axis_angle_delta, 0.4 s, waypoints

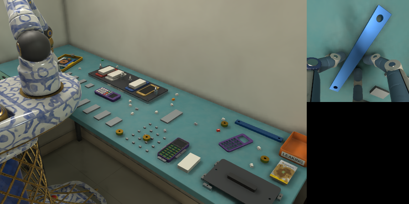R 304 334 814, 0 0 -100, 100 -2 0, 34, tips 0 -35 146, 18 10 146, -17 10 146. Base. Camera -449 -952 1516, 67 54 -51, 63 -77 2

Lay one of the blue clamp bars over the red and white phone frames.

position: 0.0 0.0 -0.1; rotation: -0.66 0.72 0.22 0.1; gripper: 2.7; thumb: 0.0 0.0 0.0; index: -0.4 -0.3 0.0; middle: 0.5 -0.3 0.0
base: 0.0 0.0 0.0
